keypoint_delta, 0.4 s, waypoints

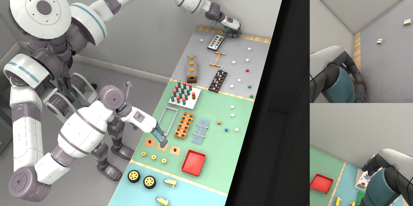R -181 1149 641, 0 100 0, 84 0 -54, 119, tips 21 -14 152, 30 130 154, 6 130 155. L 313 1546 1568, 11 99 11, -98 9 17, 0, tips 24 -47 133, 28 -68 135, 9 -53 90. Base. Camera 1558, -11 82 57, 99 14 0

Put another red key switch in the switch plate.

R500500500 L500492500t501497499i500504498m500500494 B500500500
